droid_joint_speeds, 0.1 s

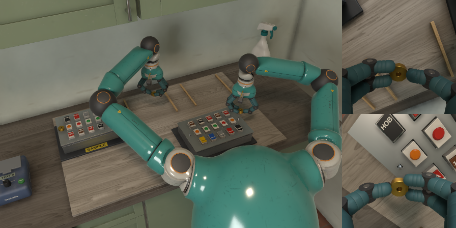R joints 127 52 -62 109 -69 102 -159, 414 -45 1009, 0 1 -100, 36 93 1, 15, tips 0 -18 129, 12 14 130, -12 16 131. L joints 142 84 -93 92 -67 101 116, 515 310 1045, 2 1 -100, 21 98 1, 15, tips 0 18 129, 12 -13 129, -12 -17 131. Torso joints 367. Base. Camera -562 258 1880, 75 -1 -66, -4 -100 -3

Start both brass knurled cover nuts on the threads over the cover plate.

[0.00, 0.00, 0.00, 0.01, 0.00, 0.00, 0.01, 0.99, 0.000, -0.010, 0.010, 0.000, 0.000, 0.000, 0.000, 0.000, 0.000, 0.39, 0.12, -0.21, 0.83, 0.29, -0.19, 0.70, 1.00, 0.000, 0.000, 0.000, 0.000, 0.000, 0.000, 0.000, 0.000, 0.000, 0.002, 0.000, 0.000, 0.00]
